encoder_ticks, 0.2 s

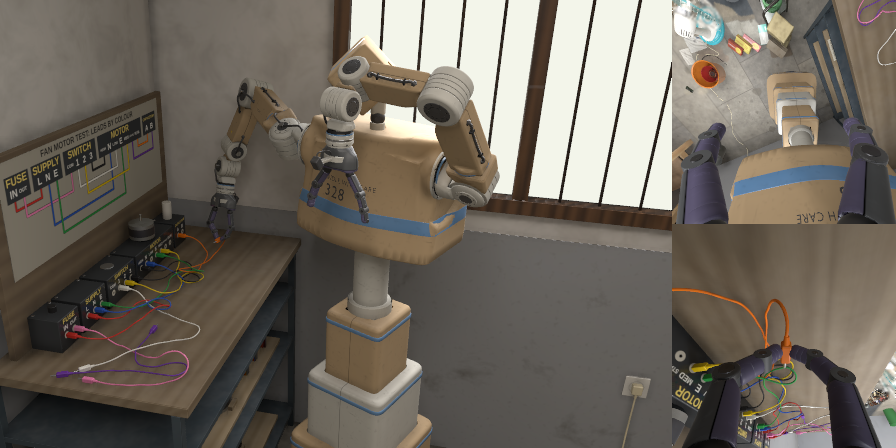R joints 56 125 -134 99 -3 21 -35, -17 -620 90, 29 6 -96, -19 98 0, 5, tips 0 -9 145, 0 13 146. L joints 141 5 -92 98 -84 51 -84, 275 69 452, 0 0 -100, 0 -100 0, 126, tips 0 75 146, 0 -74 147. Torso joints 633. Base. Camera 1382 856 981, -75 -54 -38, -59 81 3
2686,3473,526,3169,2019,2288,1650,5,0,-9,145,0,13,146,3653,2104,1007,3168,1091,2625,1088,126,0,75,146,0,-74,147,633,0,0,2048

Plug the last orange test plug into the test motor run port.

2741,3499,544,3174,1979,2212,1861,0,0,21,126,0,-31,114,3653,2104,1007,3168,1091,2625,1088,126,0,75,146,0,-74,147,633,0,0,2048
